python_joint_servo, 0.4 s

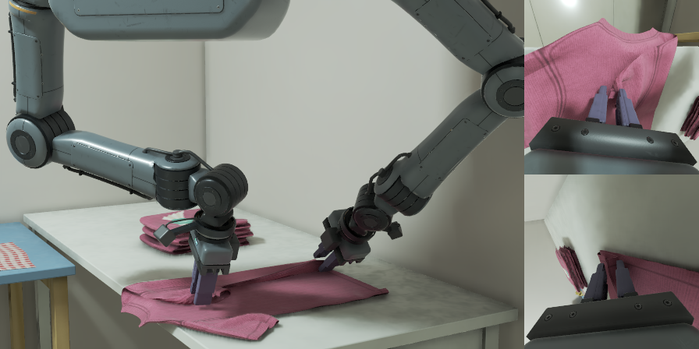R joints 36 45 -96 91 8 -11 -38, 433 -108 30, 51 58 -64, -42 -48 -77, 20. L joints 16 19 -98 104 1 -102 43, 152 34 29, 26 30 -92, 73 56 39, 20. Torso joints 549. Base. Camera -1094 -524 437, 93 33 -15, 34 -94 0
right.servo_j([0.626, 0.793, -1.672, 1.597, 0.139, -0.185, -0.666])
right.gripper.move(0.020)
left.servo_j([0.284, 0.329, -1.713, 1.814, 0.017, -1.785, 0.751])
left.gripper.move(0.020)
torso.move(0.549)
base.move(0.000, 0.000, 0.000)

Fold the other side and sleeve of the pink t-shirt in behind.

right.servo_j([0.688, 0.838, -1.696, 1.685, 0.007, -0.305, -0.597])
left.servo_j([0.194, 0.340, -1.612, 1.841, 0.024, -1.711, 0.667])
